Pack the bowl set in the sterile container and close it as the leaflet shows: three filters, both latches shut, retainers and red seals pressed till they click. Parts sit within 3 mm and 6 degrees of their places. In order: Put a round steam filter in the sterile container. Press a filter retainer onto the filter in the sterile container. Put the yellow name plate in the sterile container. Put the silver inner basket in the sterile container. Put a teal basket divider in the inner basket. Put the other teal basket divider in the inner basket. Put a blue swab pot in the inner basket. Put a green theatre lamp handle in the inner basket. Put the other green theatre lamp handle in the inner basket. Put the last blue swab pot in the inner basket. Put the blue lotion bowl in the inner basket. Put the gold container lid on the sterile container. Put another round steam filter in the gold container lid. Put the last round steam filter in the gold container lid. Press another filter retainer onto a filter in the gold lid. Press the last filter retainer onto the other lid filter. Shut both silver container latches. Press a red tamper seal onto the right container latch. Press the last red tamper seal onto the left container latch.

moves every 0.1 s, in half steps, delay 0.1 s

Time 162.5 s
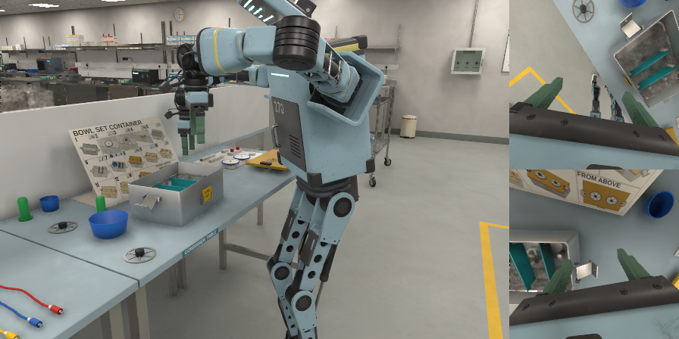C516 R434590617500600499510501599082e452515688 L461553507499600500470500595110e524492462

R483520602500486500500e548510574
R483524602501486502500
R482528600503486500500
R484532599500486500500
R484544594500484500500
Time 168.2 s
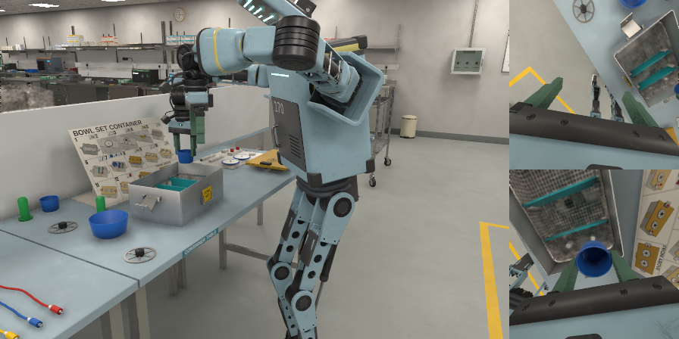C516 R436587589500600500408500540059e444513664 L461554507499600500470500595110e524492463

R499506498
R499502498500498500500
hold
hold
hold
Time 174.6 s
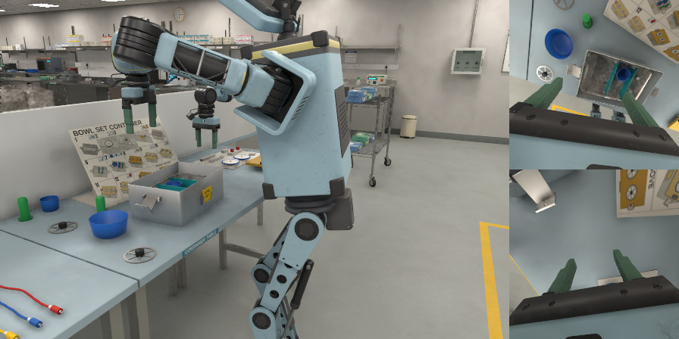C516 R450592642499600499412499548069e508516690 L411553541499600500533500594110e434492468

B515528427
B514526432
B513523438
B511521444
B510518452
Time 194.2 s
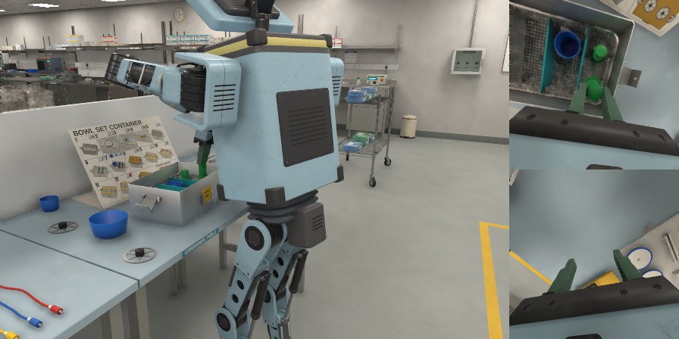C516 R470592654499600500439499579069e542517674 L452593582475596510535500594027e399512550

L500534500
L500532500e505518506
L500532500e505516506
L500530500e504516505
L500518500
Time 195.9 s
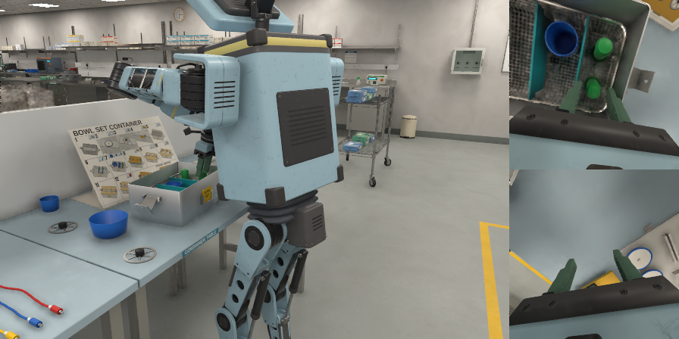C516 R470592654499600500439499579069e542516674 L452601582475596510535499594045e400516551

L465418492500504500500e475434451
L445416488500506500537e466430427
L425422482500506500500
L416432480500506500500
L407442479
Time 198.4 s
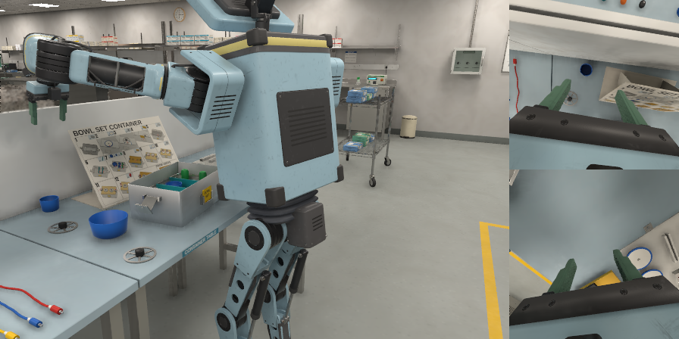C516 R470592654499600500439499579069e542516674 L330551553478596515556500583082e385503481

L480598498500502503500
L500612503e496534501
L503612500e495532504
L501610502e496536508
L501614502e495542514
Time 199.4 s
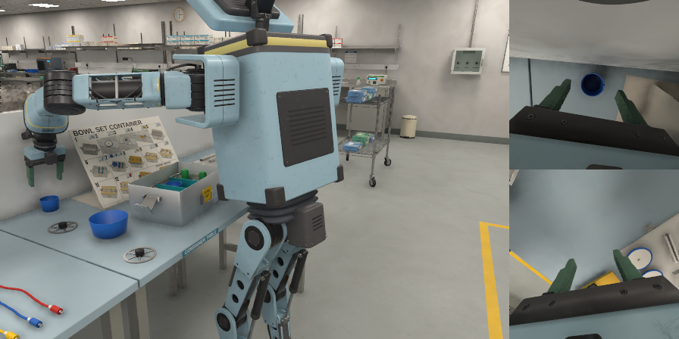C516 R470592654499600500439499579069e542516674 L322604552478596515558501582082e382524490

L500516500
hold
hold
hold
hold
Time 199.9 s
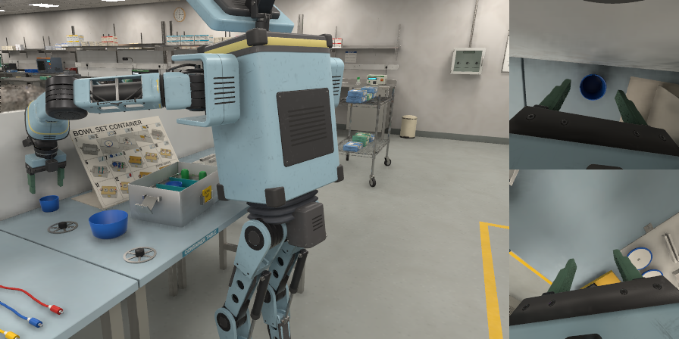C516 R470592654499600500439499579069e542516674 L322607552478596515558501582082e382525490

hold
L503516500
L503534500
L502546499
L500542500
L500534500
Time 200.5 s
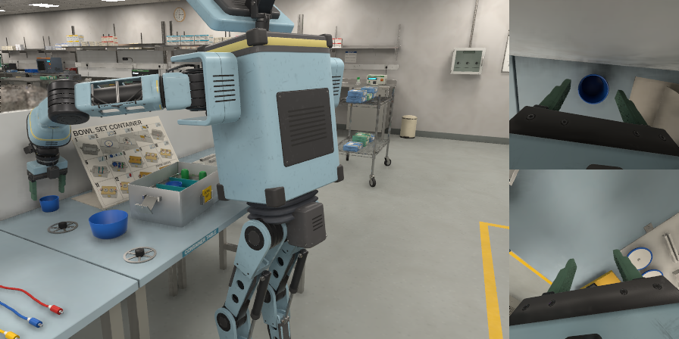C516 R470592654499600500439499579069e542517674 L323615552478596515558501582082e382529492

L500524500
hold
L500504500
hold
L500500500500500500460
L500498500500500500460
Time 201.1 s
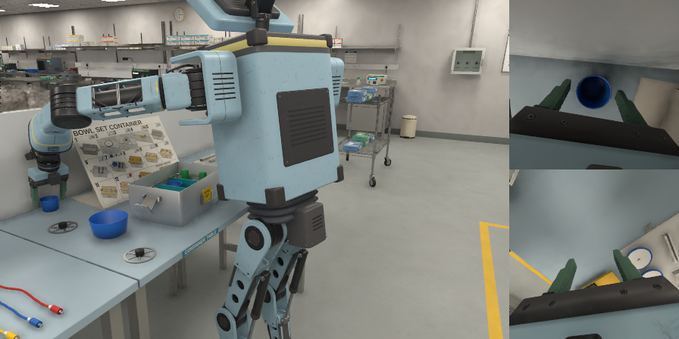C516 R470592654499600500439499579069e542516674 L323619552478596515558501581082e382531494

L500498500500500500460
L500500500500500500460
L500500500500500500490
L500500500500500500490
L500500500500500500490
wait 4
L500474500500502500500
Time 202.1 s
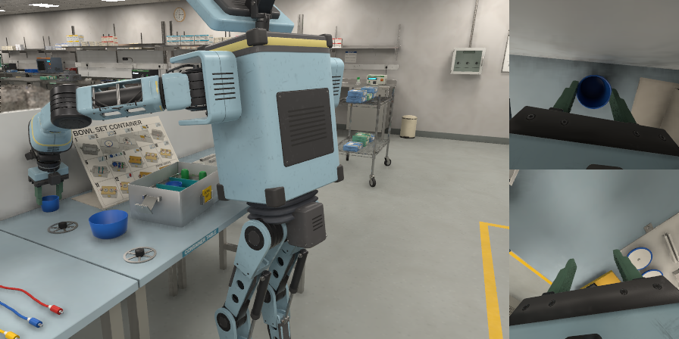C516 R470592654499600500439499579069e542516674 L323618552478596515558501581056e382531493

L502446499500506500500e498466481
L510418497502514499500e500452464
L524406492499524498500
L539404485499530498500
L552410479500534500500
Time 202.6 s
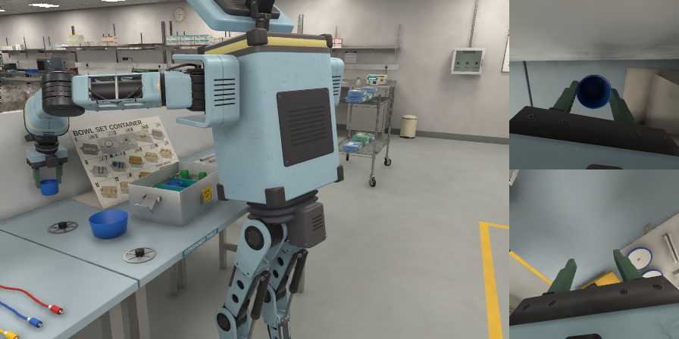C516 R470592654499600500439499579069e542516674 L326600551480596518568501573056e383522486

L563424473499536498500
L569436471499538498500
L575448469500538497500
L577458468502536499500
L566468474500530500500
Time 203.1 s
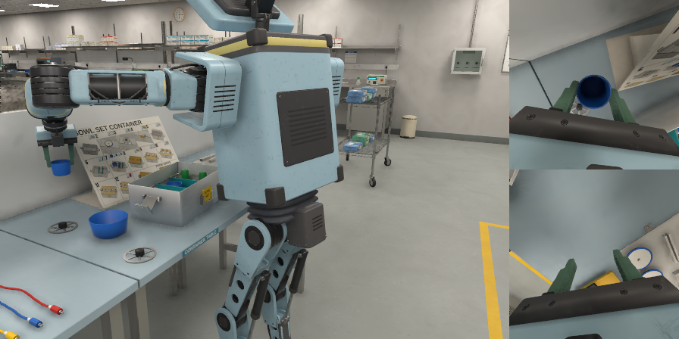C516 R470592654499600500439499579069e542516674 L344582543487596524588500547056e388517466

L550480479499522498500
L527490489499512498500
L510498497
hold
L500500500
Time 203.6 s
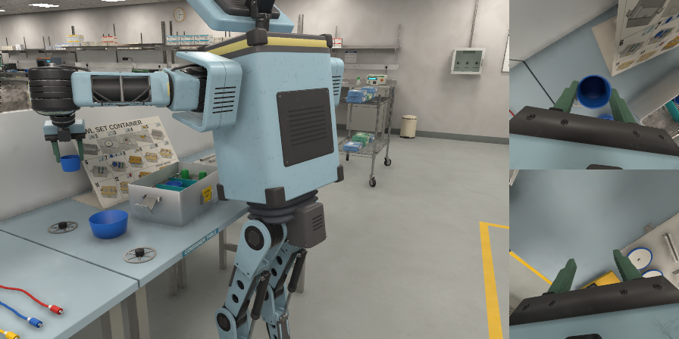C516 R470592654499600500439499579069e542516674 L353579540490596525594501535056e393517458

hold
B499498500
B498494500
B497489500
B496484500
B494480500
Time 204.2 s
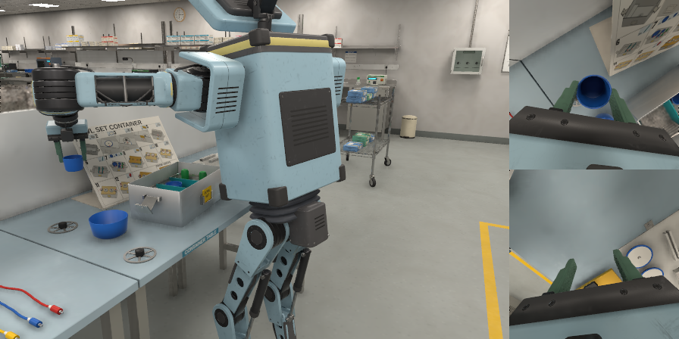C516 R473592656499600500439499579069e544516675 L355579541490596525594500535056e395517459

B493477500
B492474500
B491471500
B490468500
B490466500
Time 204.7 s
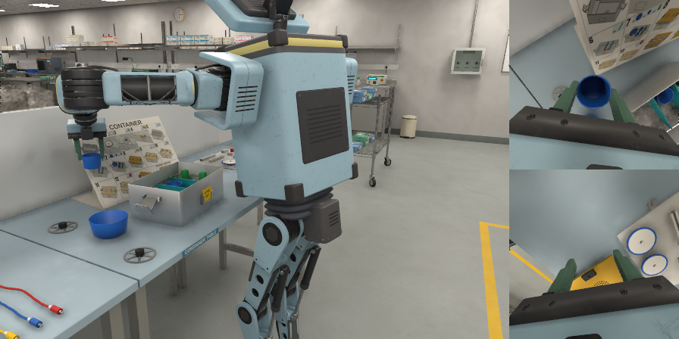C516 R485592663499600500439499579069e556516682 L368579549490596525594500535056e406517466

B489464499
B488462499
B488462500
B489462500
B489462500
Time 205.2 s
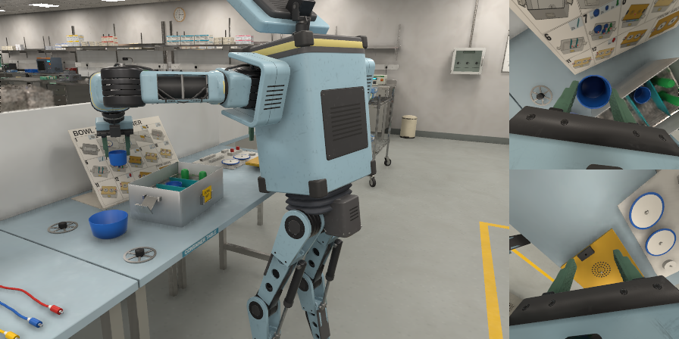C516 R504592674499600500439499579069e574516692 L386579559490596525594501535056e424517476

B489463500
B489464500
B489466499
B490468499
B491471500
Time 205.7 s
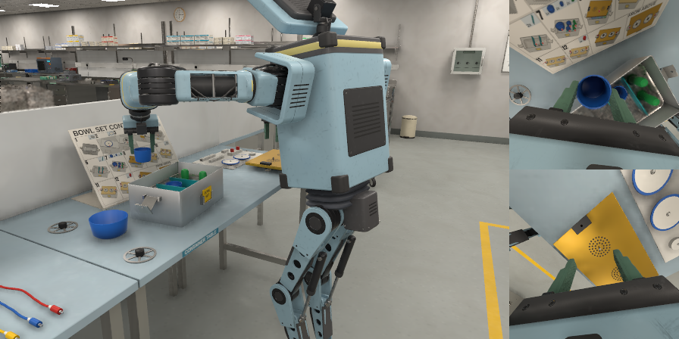C516 R521592684498600500439499579069e592516702 L404579570490596525594501535056e442517486

B492474500
B493477500
B495481500
B496486500
B497490500
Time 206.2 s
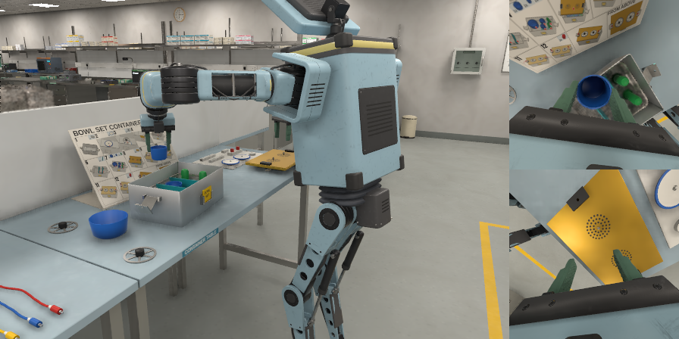C516 R533592690498600500439499579069e604516709 L415578576490596525594501535056e454517493

B498494500
hold
hold
hold
L517502492500510500500
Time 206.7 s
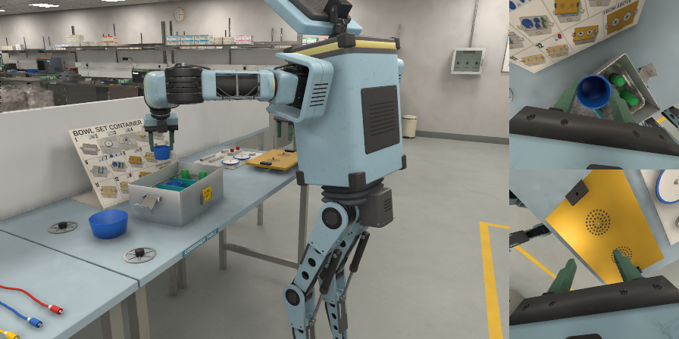C516 R534592691499600500439499579069e607516711 L417579577490596525594501535056e456517495

L539502482500520500500
L556502474500528500500
L563502471500534500500
L565504472500538500500
L563508473500538500500
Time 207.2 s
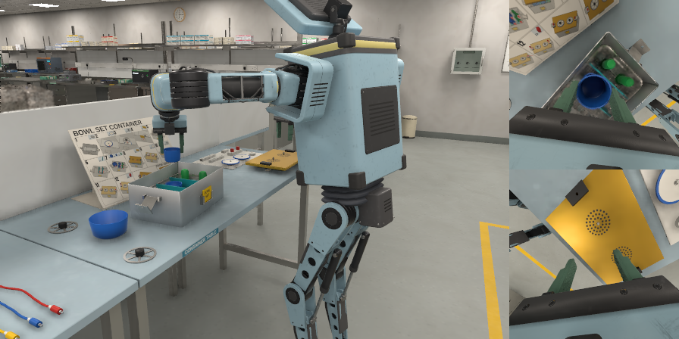C516 R534592691499600500439499579069e607516711 L429579571496596526599501512056e461519487

L559510474499538498500
L554514475500538497500
L547520479502536499500
L539526482500534500500
L524526489500528500500
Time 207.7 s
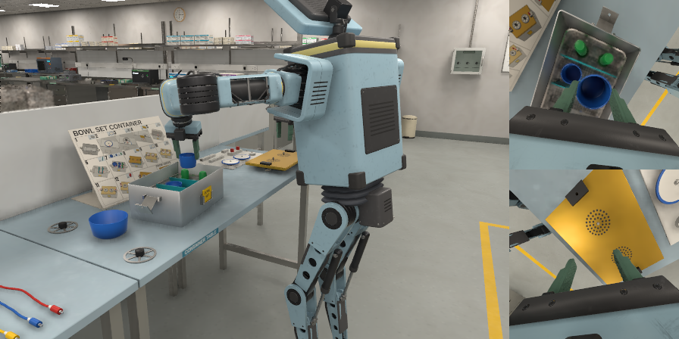C516 R534592691499600500439499579069e607516711 L443583565505596526598501478056e468521479

L512524493500520500500
L505516496500510500500
L502508499500504500500
hold
hold
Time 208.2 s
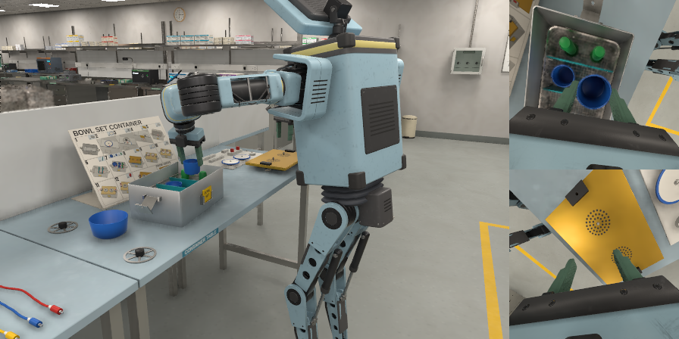C516 R534592691499600500439499579069e607516711 L446588564508596525594501465056e468522479

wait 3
L500524500
L500550500
L502572499498500501500
L500580500
L500572500
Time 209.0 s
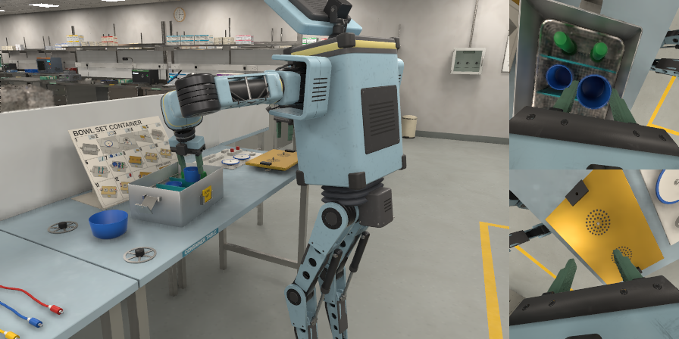C516 R534592691499600500439499579069e607516711 L446597564508597525594501465056e467522480

L500556500
L502538499
L500526497
hold
L500504500
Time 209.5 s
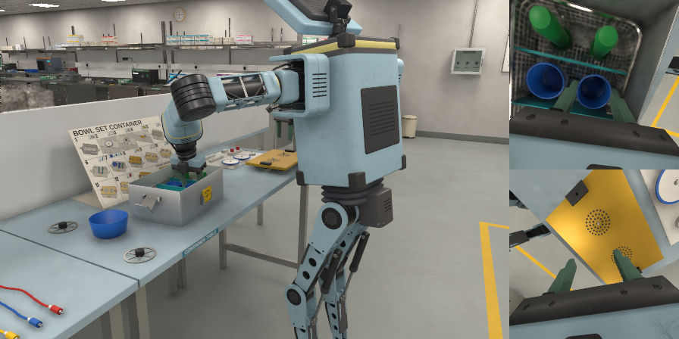C516 R534592691499600500439499579069e607516711 L446611564508597524594501465056e464524484

hold
hold
L500504500500500500512
hold
hold
hold
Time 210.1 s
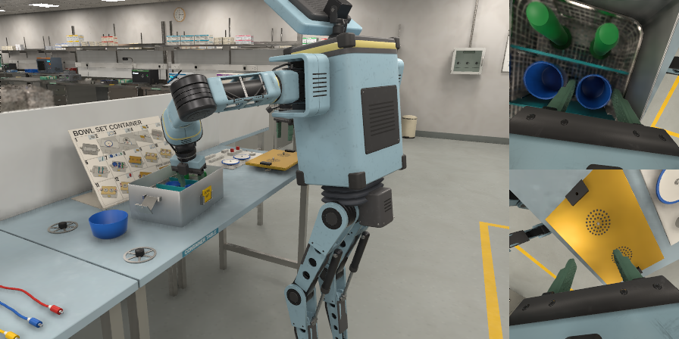C516 R534592691499600500439499579069e607517711 L446612563508597525594501465068e464524484

hold
hold
L500476500
L498448501
L497424500498500501500
L493414488497500502500
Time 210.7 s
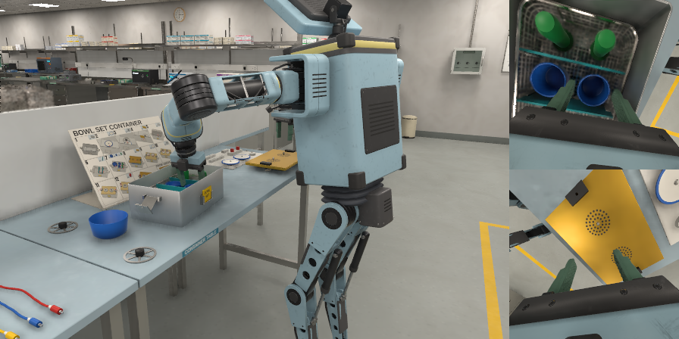C516 R534592691499600500439499579069e607516711 L446606564508597525594501465068e465523483

L474428460494500505500
Re500498500 L452450429492500509462e540504461
L438474411492498509500e542510460
L434488407493498508500e538510468
L435500404492500506500e533506471
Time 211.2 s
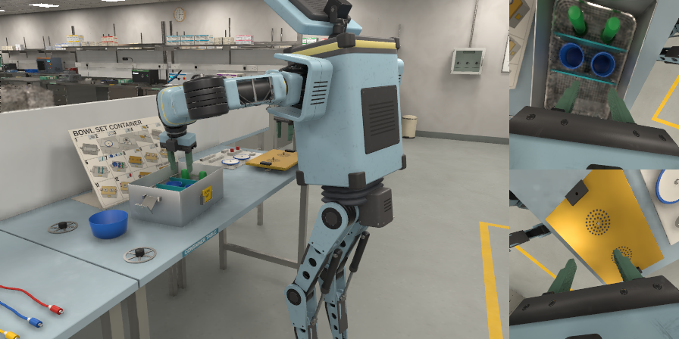C516 R534592691499600500439499579069e607516711 L437590551502598520594505466046e474523473

L436506405491500507500e527506479
L436512405492498509500
L435518404492498509500
L436522405493500508500
L438528408493500508500
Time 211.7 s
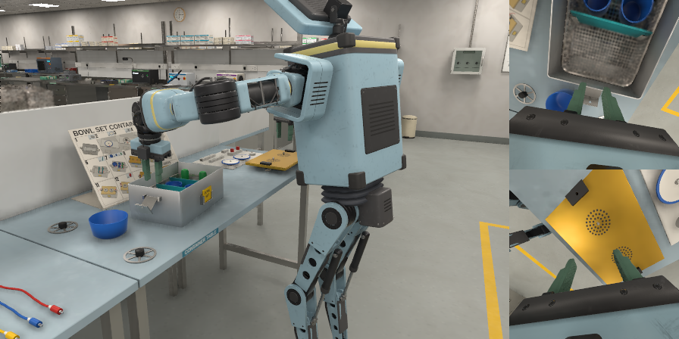C516 R534592691499600500439499579069e607516711 L420592525495599513594509466030e481524468

L439538413492500509500
L444544419490500510500e492504506
L460544442492500509500
L477538467495500507500
L489526486
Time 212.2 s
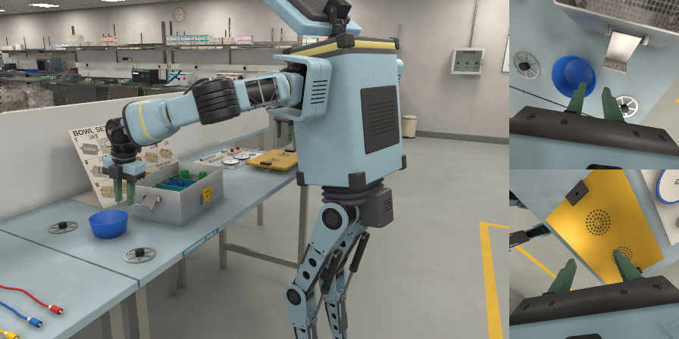C516 R534592691499600500439500579069e607517711 L406602503489599506593513465030e479524469

L495514494497500502500
L497506500
hold
hold
hold
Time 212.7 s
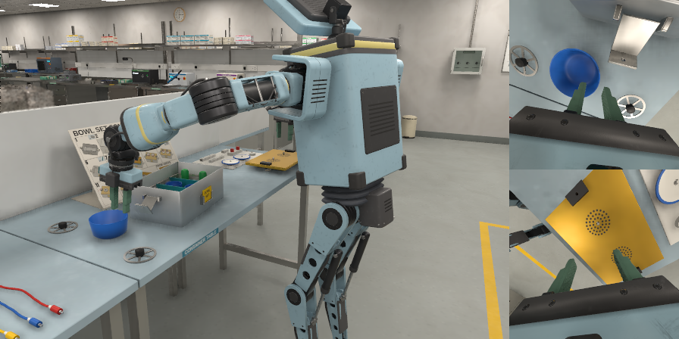C516 R534592691499600500439499579069e607517711 L404606501487599505593514465030e478524470

hold
L506520501
L510540500
L504552499
L498552501503498500500
L497542502
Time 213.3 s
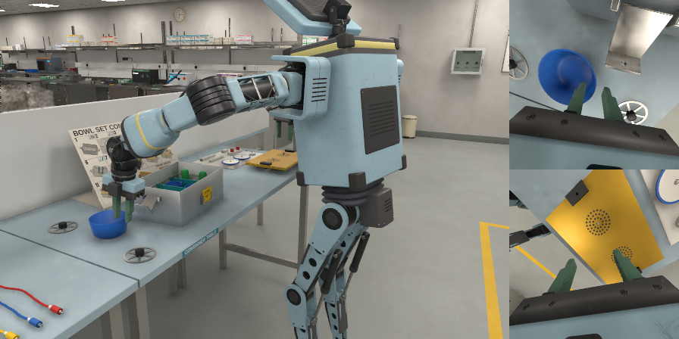C516 R534592691499600500439499579069e607517711 L405616501487599505593514465030e475524473

L497528500500500500500
L497514500
hold
hold
L500500500500500500470
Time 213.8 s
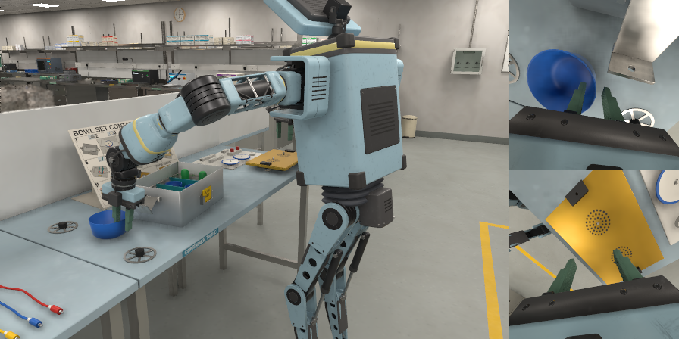C516 R534592691499600500439499579069e607517711 L404620501487599505593514465030e473524475

hold
hold
hold
hold
hold
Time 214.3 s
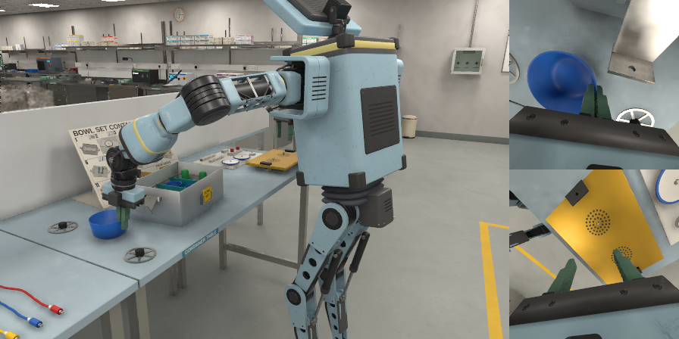C516 R534592691499600500439499579069e607517711 L404620501487599505593514465002e473524475

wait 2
L501472502
L501442502
L500414500
L500398500
L500390500e528502478
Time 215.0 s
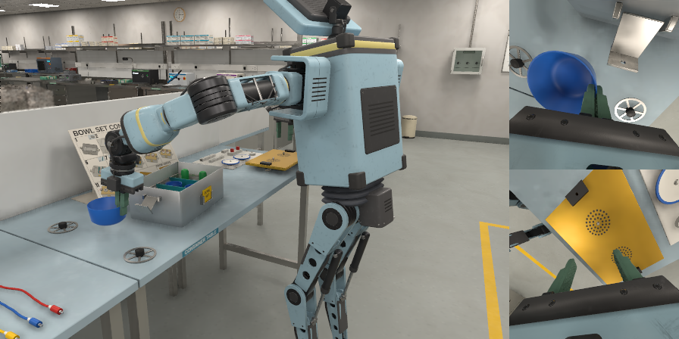C516 R534592691499600500439499579069e607517711 L404606502486599505593515465002e477524471

L504392505e526504482
L525412529e522502486
L552440553e520500487
L567458572e519500488
L574478579e515502490
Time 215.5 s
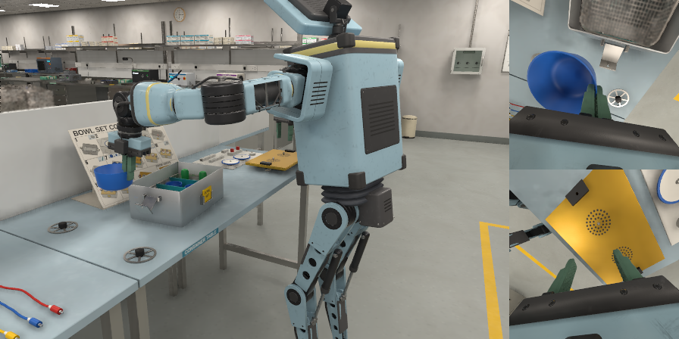C516 R534592691499600500439499579069e607516711 L411582509486599505593515466002e484524466

L580498582e506504498
L578504584
L577512582
L573520577502500499500
L557526557
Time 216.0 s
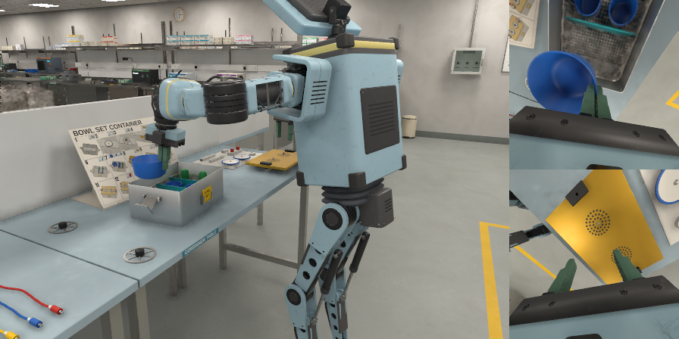C516 R534592691498600500439499579069e607517711 L432583531486599505593515466002e485524465

L536526536
L518520519
L509512508
hold
L501500502
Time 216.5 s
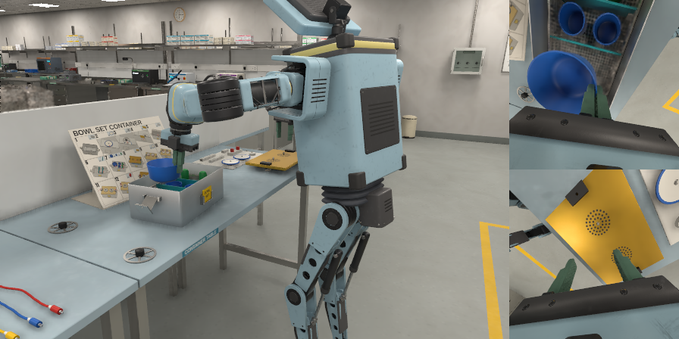C516 R534592691499600500439499579069e607517711 L439588538487599505593514466002e482523467

hold
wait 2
L500524500498500501500
L501552502
L500572500496500501500
L498580501
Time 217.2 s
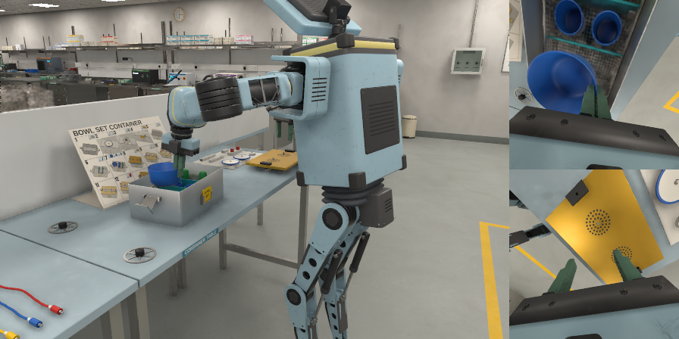C516 R534592691499600500439499579069e607517711 L439593538486599504593514465002e481522468

L500574500
L502560499
L500540500
L500524500
L500510500
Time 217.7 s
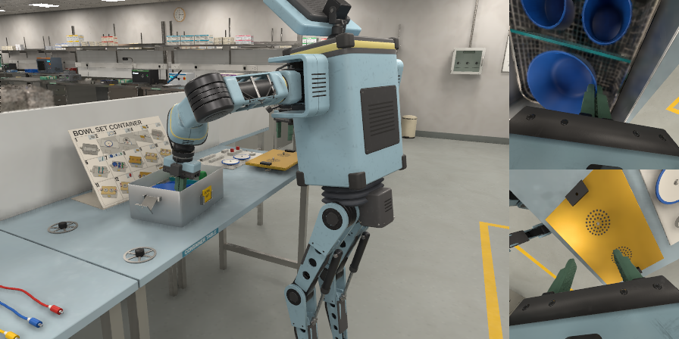C516 R534592691499600500439499579069e607517711 L439610538486599503593514465002e475523473

hold
hold
L500502500500500500520
hold
hold
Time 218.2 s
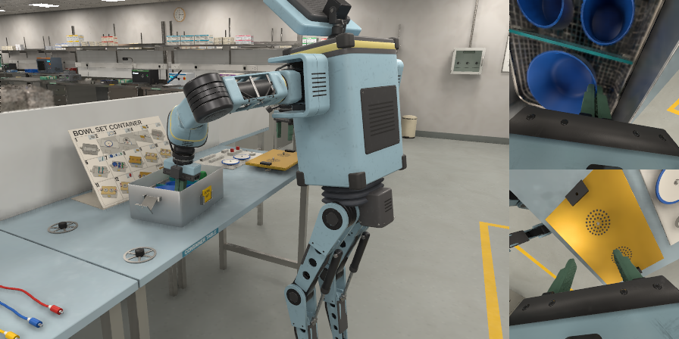C516 R534592691499600500439499579069e607517711 L439612538486599503593515465003e474523473

hold
hold
hold
R507502528500494500507 L504476499e511504489
R514504557500488500500 L507452499e524504479
R523504584500482500500 L506434501
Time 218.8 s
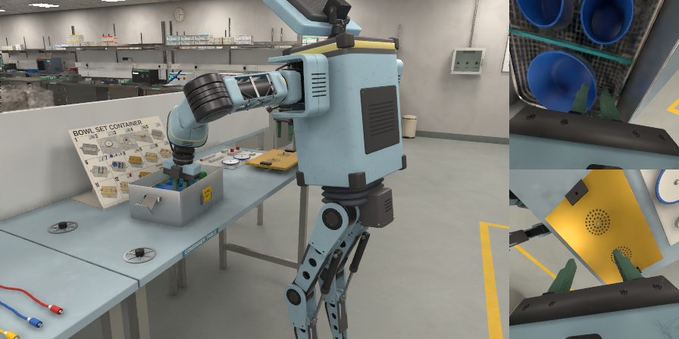C516 R535592693499600500438499578069e608517711 L439610538486599503593514465022e475523472

R526508599500476500500 L508428504
R527512606500474500500 L514428525499500498500
R525516607502472499500 L527434550499502496540
R525528603502470499500 L538454574499504496540
R522540592502470499500 L546474591499504496540
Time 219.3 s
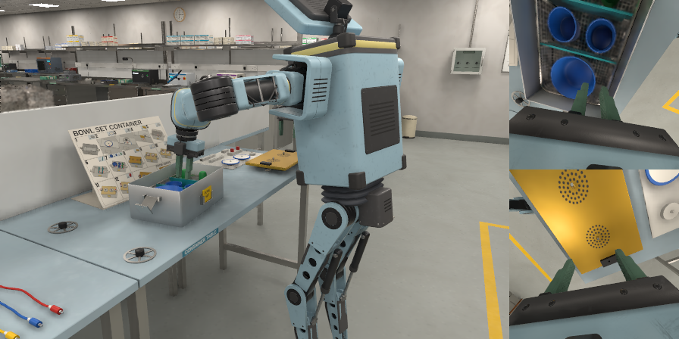C516 R541594719499600500423499563076e616519711 L443592543487599503593513465026e477523471

R515544562500476500500e493516501 L550488596499502496535
R506542531500482500500 L552492596499502498500
R501528512503490500500 L552494596499502498500
R501514504503496500500 L552498596500502497500e434484607
L551500597500502497500
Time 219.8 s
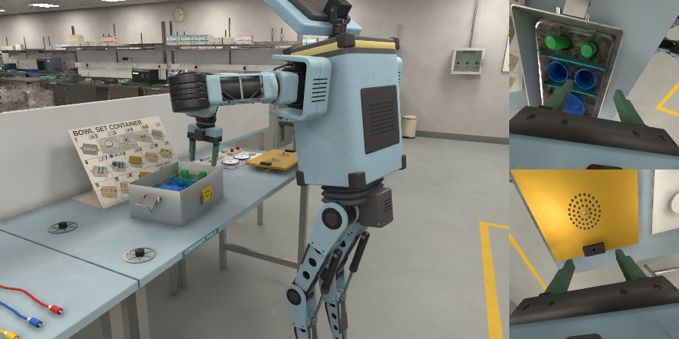C516 R545604734499600500412499547076e614523711 L456587568489599502592511462075e459521491

L551500597500502497500
L552504596499502496500
L551504597500502497500
L551506597500504497500e482498623
L551506597e492498620
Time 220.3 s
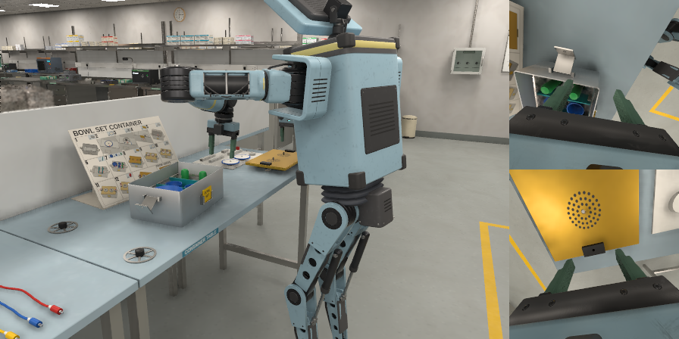C516 R545605734499600501412499547076e614524711 L470588595492600502592508461075e446519523

L552506596500502497500e501502618
L552508596500502497500e510508614
L551510595500502497500e519510609
L550510596e527510606
L550514596500502497500
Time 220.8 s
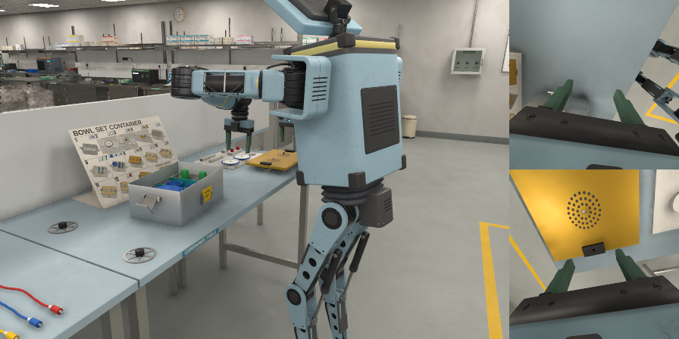C516 R545605734499600501412499547076e614523711 L484590621494600501591506459075e448519556

L551514597500504497500
L550514596
L551518595502502499500
L548520594500502497500e559516586
L548524594500504497500
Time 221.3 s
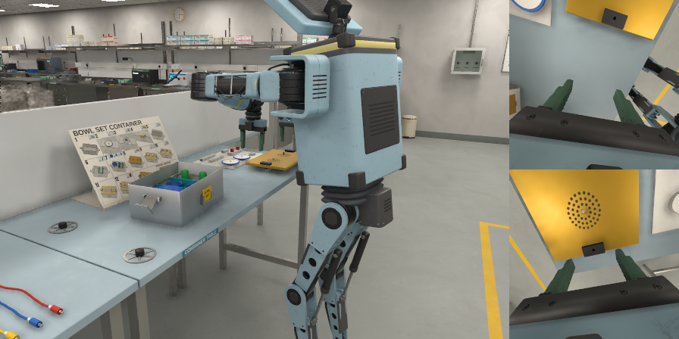C516 R545605734499600501412499547076e614524711 L498594647496600501590504457075e459525582

L547530593
L544534585500502497500
L532534564500502497500
L518532536502502499500
L506522518503502500500
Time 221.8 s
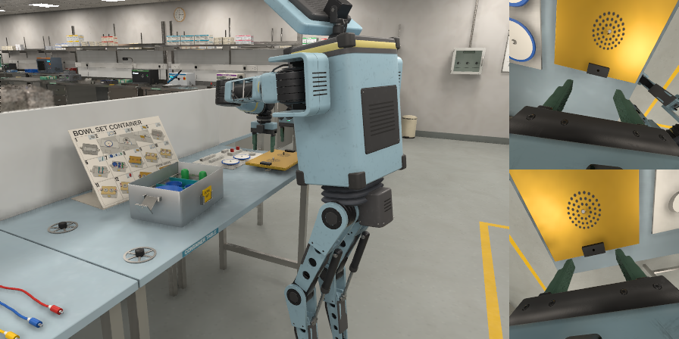C516 R545605734499600501412499547076e614524711 L510602669499600500589501455075e478532601

L502512509
hold
hold
hold
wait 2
R501518502500498500500 L504518499499500498500
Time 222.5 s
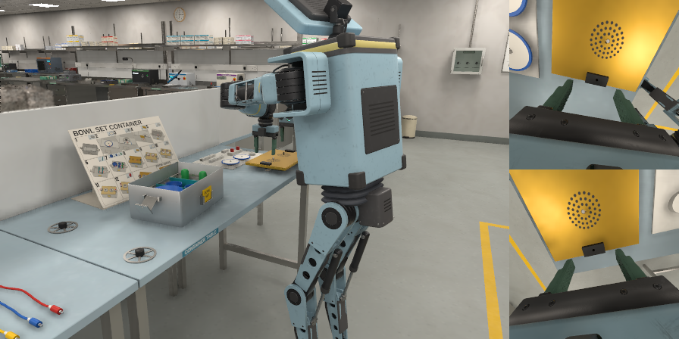C516 R545605734499600501412499547076e614524711 L511605672498600501589502454075e480534603

R503538500 L509536498
R503548500 L509548498e511522504
R500546500 L503546500e510518503
R500538500 L500538500
R500526500 L499528498
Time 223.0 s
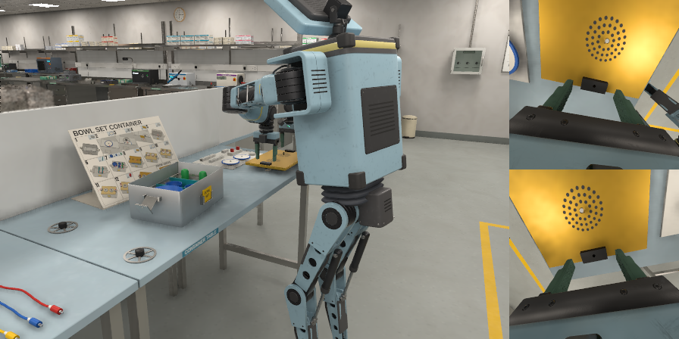C516 R545614734499600500411499546076e612528711 L512614672499600500589501454075e483538603

R500512500 L500512500
hold
R500500500
hold
R500500500498500501460 L500502500500502500460
